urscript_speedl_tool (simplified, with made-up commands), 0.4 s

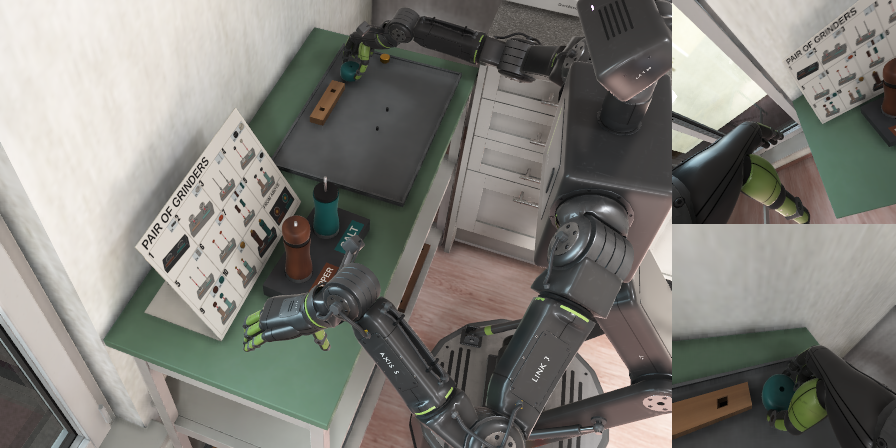R 39 1261 1521, -33 93 -17, -45 0 89, 32, tips 15 13 124, 15 77 125, 6 44 69, -10 40 61, -21 40 55. L -77 1060 601, 0 100 0, 97 0 -23, 96, tips 15 12 123, 21 -106 124, 4 -106 125, -13 -107 122, -28 -104 102. Base. Camera 2085, 0 78 62, 100 0 0

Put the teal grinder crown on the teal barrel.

right: speedl(in_tool([0.106, -0.084, -0.107, 0.08, 0.00, -0.19]), a=5)
right: rq_move(211)
right: set_thumb([0.000, 0.000, 0.000])
right: set_index([0.000, 0.000, 0.000])
right: set_middle([0.000, 0.000, -0.008])
right: set_ring([0.000, 0.002, -0.008])
right: set_little([-0.001, 0.003, -0.006])
left: speedl(in_tool([0.000, 0.000, 0.000, 0.00, 0.00, 0.00]), a=5)
left: rq_move(0)
left: set_thumb([0.000, 0.000, 0.000])
left: set_index([0.000, 0.000, 0.000])
left: set_middle([0.000, 0.000, 0.000])
left: set_ring([0.000, 0.000, 0.000])
left: set_little([0.000, 0.000, 0.000])
set_base([0.000, 0.000, 0.000])
